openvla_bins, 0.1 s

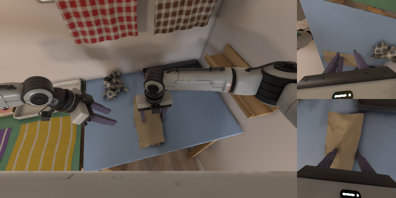R 21 87 616, 0 56 83, 99 -13 8, 80. L -160 74 545, 47 36 81, -52 -63 58, 56. Base. Head 0 56. Camera 574, 0 -56 -83

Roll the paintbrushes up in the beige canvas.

128 128 128 128 128 128 152 134 129 130 132 133 132 124 128 128 128 128 128
